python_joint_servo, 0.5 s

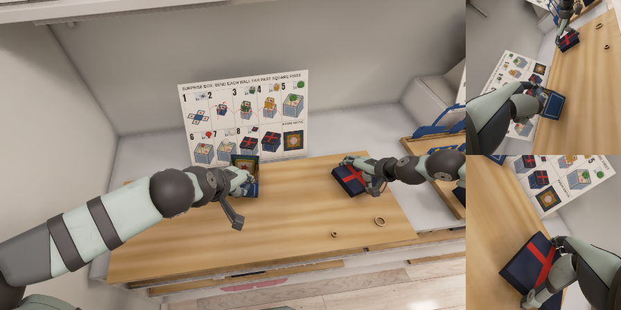R joints 122 57 41 110 33 12 -58, 523 -271 45, 0 0 -100, 97 26 0, 81, tips 6 -13 101, 19 102 97, 3 101 97, -12 101 96. L joints 136 47 62 127 48 -5 -47, 441 115 192, 0 0 -100, -76 65 0, 0, tips 28 -66 79, 24 -92 102, 4 -33 53, -8 -32 49. Torso joints 687. Base. Camera 165 133 715, 61 -4 -79, -12 -99 -5
right.servo_j([2.132, 0.993, 0.711, 1.928, 0.575, 0.211, -1.012])
right.gripper.move(0.081)
right.move_thumb(0.006, -0.013, 0.101)
right.move_index(0.019, 0.102, 0.097)
right.move_middle(0.003, 0.101, 0.097)
right.move_ring(-0.012, 0.101, 0.096)
left.servo_j([2.382, 0.826, 1.084, 2.211, 0.845, -0.086, -0.813])
left.gripper.move(0.000)
left.move_thumb(0.028, -0.066, 0.079)
left.move_index(0.024, -0.092, 0.102)
left.move_middle(0.004, -0.033, 0.053)
left.move_ring(-0.008, -0.032, 0.049)
torso.move(0.687)
base.move(0.000, 0.000, 0.000)

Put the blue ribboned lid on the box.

right.servo_j([2.309, 1.028, 0.769, 1.986, 0.764, 0.113, -0.944])
right.move_thumb(0.005, -0.007, 0.103)
right.move_index(0.019, 0.101, 0.097)
right.move_middle(0.003, 0.100, 0.098)
right.move_ring(-0.011, 0.098, 0.098)
left.servo_j([2.384, 0.827, 1.085, 2.213, 0.846, -0.087, -0.812])
left.move_ring(-0.008, -0.032, 0.050)
